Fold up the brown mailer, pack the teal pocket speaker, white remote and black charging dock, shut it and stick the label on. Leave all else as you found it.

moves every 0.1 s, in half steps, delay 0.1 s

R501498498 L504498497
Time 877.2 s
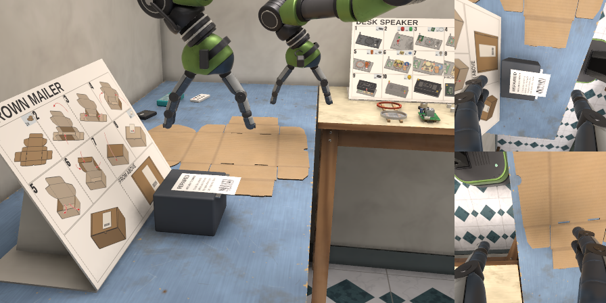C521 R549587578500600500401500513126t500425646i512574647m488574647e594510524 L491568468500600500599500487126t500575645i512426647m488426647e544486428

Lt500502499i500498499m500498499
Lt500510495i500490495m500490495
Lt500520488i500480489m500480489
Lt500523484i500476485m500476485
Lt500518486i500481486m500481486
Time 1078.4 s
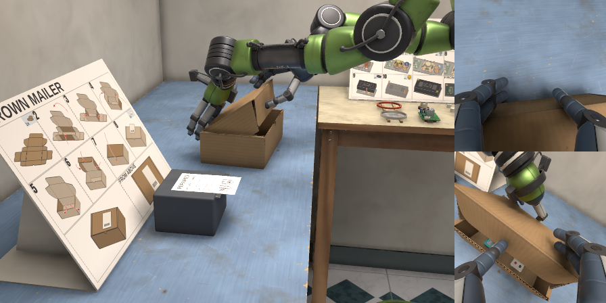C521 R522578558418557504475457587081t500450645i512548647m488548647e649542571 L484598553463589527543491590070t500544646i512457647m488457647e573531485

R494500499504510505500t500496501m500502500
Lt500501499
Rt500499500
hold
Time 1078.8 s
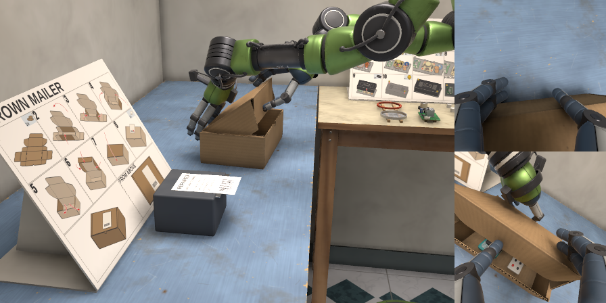C521 R521578558417556507477456587085t500447645i512549647m488550647e650542571 L484598553463589527543491590070t500544645i512457647m488457647e573531485

Rt500501500
R501504498501500503500i500501500 Lt500501500
R508510498502500505500
R514518496502500505500
R516520495t500502500 Lt500501501
R517522493500502500500t500503500i500498500m500498500
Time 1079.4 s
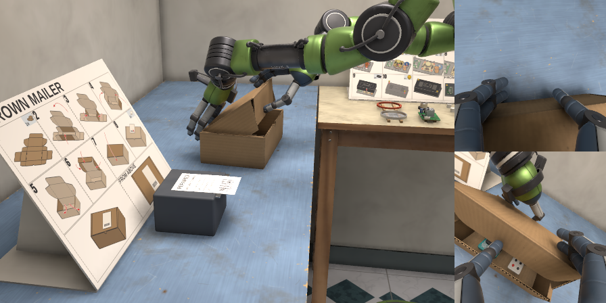C521 R522580557416554507478455586085t500448645i512549647m488551647e652542571 L484598553463589527543491590070t500544645i512457647m488457647e573531485

R516520495497502496500t500508500i500494500m500494500
R516520495497504494500t500513500i500490500m500489500
R514518496496506491500t500514500i500490500m500487500
R514516496493506487500t500508500i500496500m500490500 L503500499500500500500
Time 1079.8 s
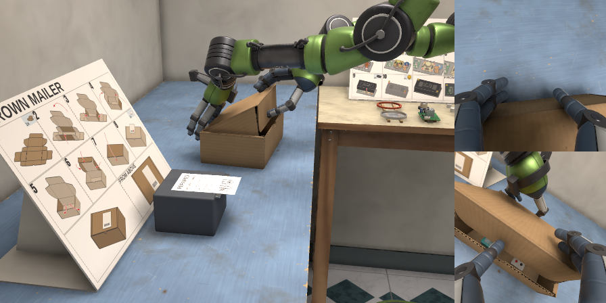C521 R525583557418556507477456587073t500455645i512541647m488550647e653542571 L484598553463589527543491590071t500545646i512457647m488457647e573531485

R512512495491506486500t500507500i500496500m500488500
R511510497489502483500t500504500i500499500m500489500 L498492499
R513506498484498483500t500499500i500503500m500493500 L489478499
R513504498481494481500t500494500i500509500m500498500 L485456490t500499500
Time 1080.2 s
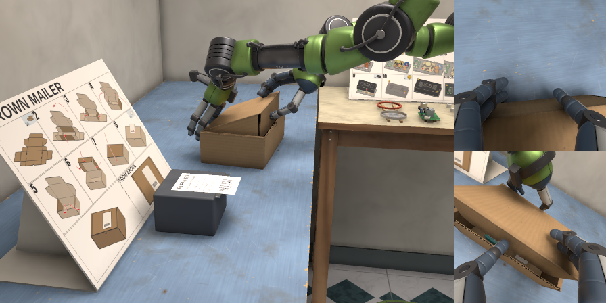C521 R527585556423564505474462589070t500457645i512539647m488549647e652542571 L484598553463589527543491590071t500545646i512457647m488457647e573531485

R514504499479490480500t500493500i500510500m500499500 L485434474
R512506499478492477500i500506500 L489422453
R513510498479496475500t500498500m500498500 L493420437
R511516497478500473500m500496500 L496428427
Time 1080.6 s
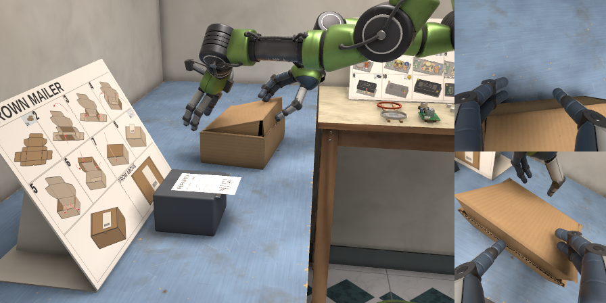C521 R529587556431572493467477591081t500451645i512548647m488551646e648542571 L481586547463589527543491590070t500545646i512457647m488457647e574532482

R508518498478502473500t500501500 L498438415
R507518499478504473500t500502500i500499500m500498500 L499450418
R504518502481504476500t500506500i500496500m500495500 L500462428
R502516501484504480500t500510500i500492500m500492501 L500474450
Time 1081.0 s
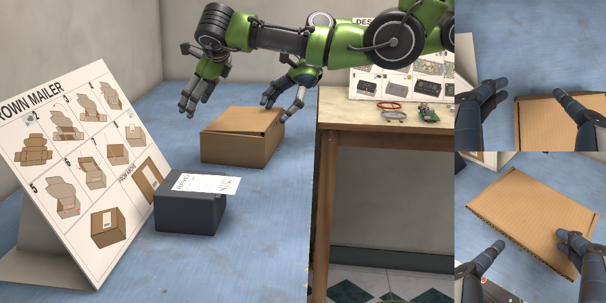C521 R530589555441580486466491593080t500452645i512547647m488550646e642543571 L481578536463589527543491590070t500545646i512457647m488457647e576534477

R502512501487502486500t500499500i500501500m500497500 L500484470
R502508501490502490500i500503500m500497500
L502498496
hold
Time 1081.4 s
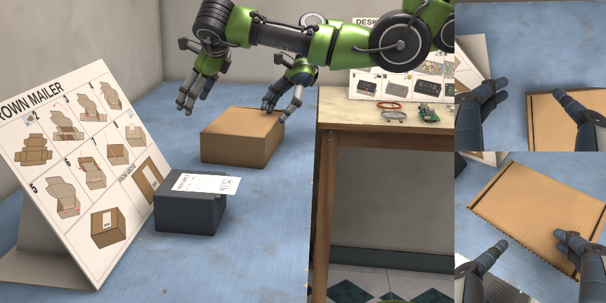C521 R530590555447583482466499594077t500453645i512546647m488549646e639542572 L480576530463589527543491590070t500545646i512457647m488457647e576534476

Rm500496502
R504504500
R504490500m500495502
R503468499
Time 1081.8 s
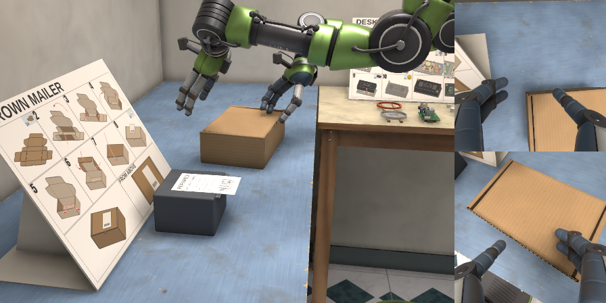C521 R530590555447583482466499594078t500452645i512547647m488549646e639542572 L480576530463589527543491590070t500545646i512457647m488457647e576534476

R503440499
R501432498m500499500
R503452499m500502499
hold
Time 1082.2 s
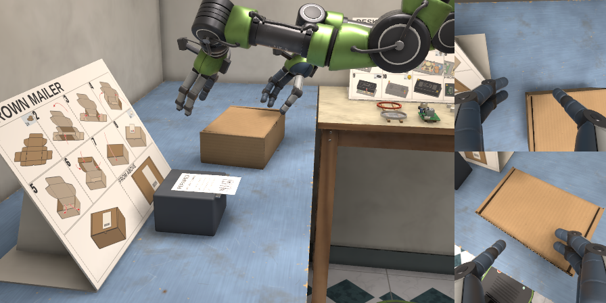C521 R530581555448583481467501594076t500452645i512547647m488545647e639542572 L480576531463589527543491590070t500545646i512457647m488457647e576534476

hold
R500496500
hold
hold
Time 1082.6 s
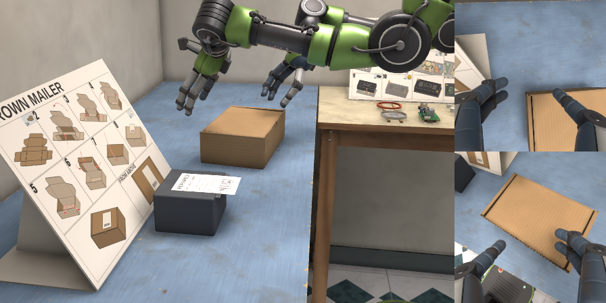C521 R530580555448583481467501594077t500452645i512547647m488547647e638542572 L480576531463589527543491590070t500545646i512457647m488457647e576534476

hold
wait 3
R500486509502504496500t500509500i500492500m500491500 L504488500498504504500t500492500i500508500m500508500
R495472522502510492500t500512500i500488500m500488500 L505478496494508508500t500488500i500512500m500512500
R486472552502520483500t500512500i500488500m500488500 L508482489486516518500t500489500i500512500m500512500
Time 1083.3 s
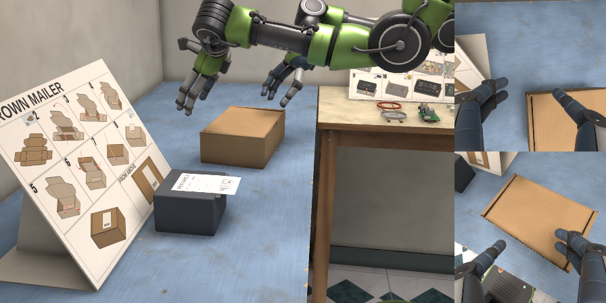C521 R530579556449584481468501595069t500457645i512543647m488543647e638542572 L480575531463589527544492589063t500541646i512461647m488461647e577534476

R479482582502528476500t500512500i500488500m500488500 L509494480481520524500t500488500i500512500m500512500
R474494604503534470500t500512500i500488500m500488500 L512510473476526528500t500492498i500506499m500506499
R471498614504538468500t500503500i500497500m500497500 L512514470475526530500t500497500i500503500m500502500
R470498616504538466500t500513497i500490498m500490498 L512518470475528530500t500494498i500504499m500504499
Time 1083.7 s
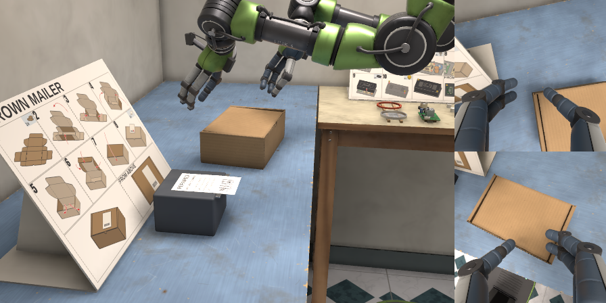C521 R527577569458590489483504598040t500471646i512529647m488528647e629541575 L481574527454586523554507584037t500527645i512473646m488473646e580536475

R470498616506538467500t500502500i500498500m500498500 L512518468475528530500t500486496i500511497m500511498
R470498616506538467500t500512497i500490498m500490498 L512518468475528530500t500497500i500503500m500502500
R471498614506538467500t500498501i500499501m500500501 L512520468475528530500t500492498i500507499m500507499
R470498616504538466500t500506499i500495499m500495499 L512520468475528530500t500507503i500496502m500496502
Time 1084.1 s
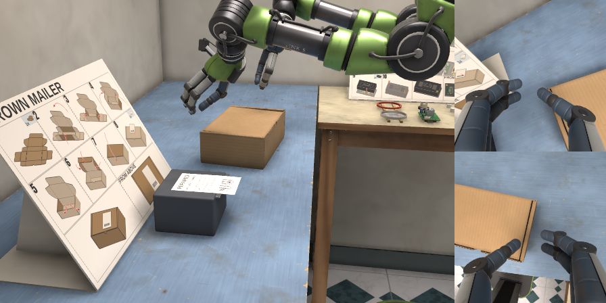C521 R522577589475597498505503600025t500480644i512522646m488522645e616538581 L483577522443580520564528572024t500520644i512479645m488478645e586538473

R471498614504538468500t500495502i500502501m500503501 L512520470475528530500t500506502i500496501m500497501
R475498598503532472500 L512520468475526530500
R482498576505526478500i500503501m500503501 L511520467475526530500m500498500
R491496547 L513520466475526530500
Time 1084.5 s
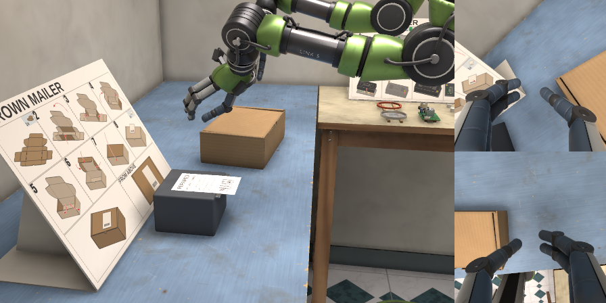C521 R518577606493600503525499597030t500476645i512523646m488523646e604532588 L484581517433572519567548556032t500525645i512476646m488476647e593540471

R497496523503508495500 L512518465475528530500
L511518467477528531500
L511520467475528530500
L511520467475526530500
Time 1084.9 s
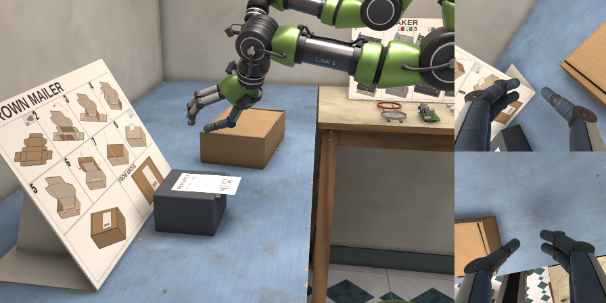C521 R517577611497600505530497595031t500475646i512524647m488524647e602531590 L485584512425562521565566538033t500525646i512476646m488475647e600541469

L511520467474526532500
L511520467474526532500
L511520467477528531500
L513522466475528530500
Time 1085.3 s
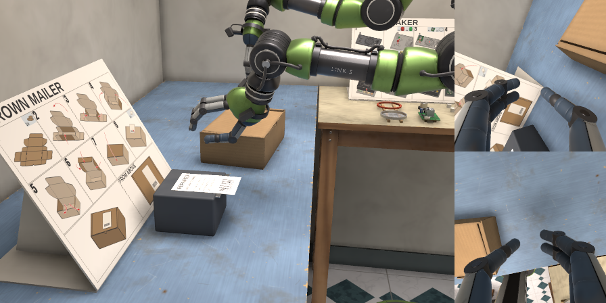C521 R517577611497600505530497595031t500475646i512524647m488524647e602531590 L486587507418552525556581518033t500525646i512476646m488475647e607542467

L512522465475528530500
L512520465475526530500
L511520467477526531500
L509516471480522525500
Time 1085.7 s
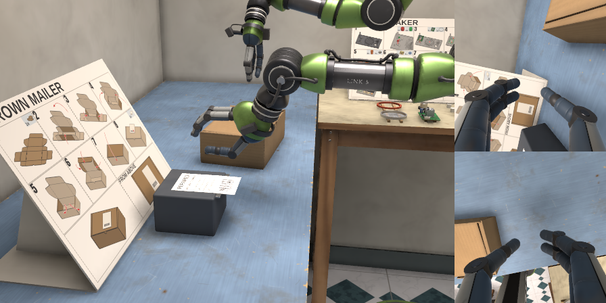C521 R517577611497600505530496595031t500475646i512524647m488524647e602531590 L488590501415541532543590498033t500525646i512476646m488475647e613543465

L508514477482518520500
L506508485489510512500
hold
hold
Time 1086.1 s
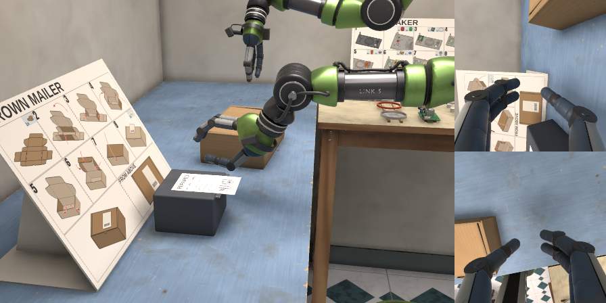C521 R517577611497600505530496595031t500475646i512524647m488524647e602531590 L489593498414535537532594486033t500525646i512476646m488475647e615543465

hold
hold
B497498505
B489492519
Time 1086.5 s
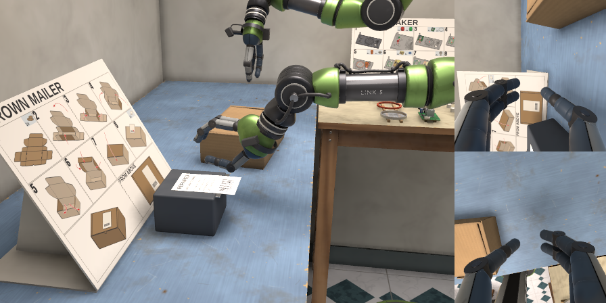C521 R516577610497600505529496596031t500475646i512524647m488524647e602531590 L489593496414535536532594487033t500525646i512476646m488475647e616543465

B478483537
R509496500500500500500 B470476551
B466473557
B467474556
